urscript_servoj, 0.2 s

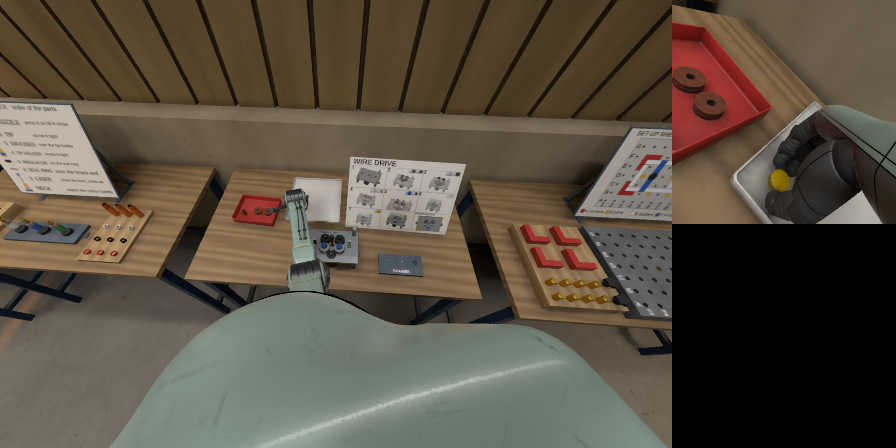R joints 13 31 57 -1 -51 1, 766 -146 23, 0 0 -100, 97 -24 0, 30, tips 19 32 149, 31 81 150, 8 80 150, -14 49 79. Torso joints 721. Base. Head -26 56. Camera 94 -31 889, 50 -25 -83, -44 -90 0
servoj([0.2354, 0.5355, 0.9920, -0.0098, -0.8837, 0.0138])
rq_move(189)
set_thumb([0.019, 0.032, 0.149])
set_index([0.031, 0.081, 0.150])
set_middle([0.008, 0.080, 0.150])
set_ring([-0.014, 0.049, 0.079])
set_torso([0.721])
set_base([0.000, 0.000, 0.0000])
set_head([-0.4575, 0.9790])

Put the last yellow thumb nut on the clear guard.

servoj([0.2354, 0.5357, 0.9905, -0.0099, -0.8829, 0.0138])
rq_move(208)
set_thumb([0.019, 0.036, 0.149])
set_index([0.031, 0.077, 0.150])
set_middle([0.008, 0.076, 0.150])
set_base([0.000, 0.000, 0.0005])
set_head([-0.4546, 0.9789])
